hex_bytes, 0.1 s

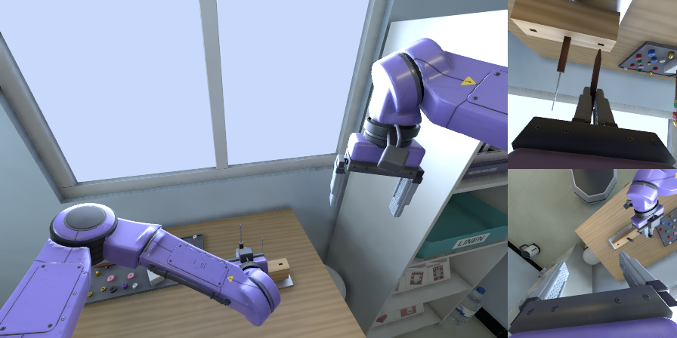R 202 250 301, 0 100 0, -97 0 25, 94. L -34 526 402, -18 50 84, -98 0 -21, 11. Base. Camera 698, 0 51 86, 100 0 0

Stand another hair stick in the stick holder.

80080080080080080000082F80481881B7EC809FFF800800800
